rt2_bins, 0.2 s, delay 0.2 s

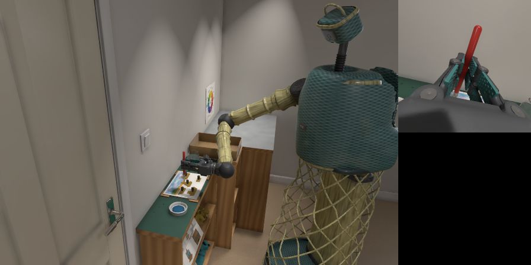R 773 -175 190, 86 -50 0, -50 -86 0, 13. Camera 1033 1161 944, -23 -89 -38, -97 24 1

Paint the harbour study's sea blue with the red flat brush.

0 141 162 124 128 128 128 255
